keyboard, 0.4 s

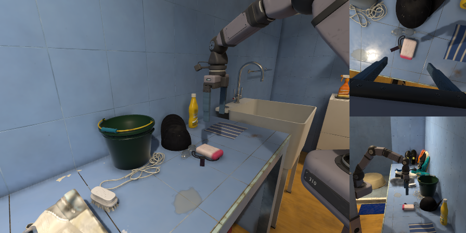R 168 209 673, 0 100 0, 65 0 76, 128. Camera 409, -1 30 95, 100 2 0

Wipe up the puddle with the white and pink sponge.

> a9 f76 w12 e7
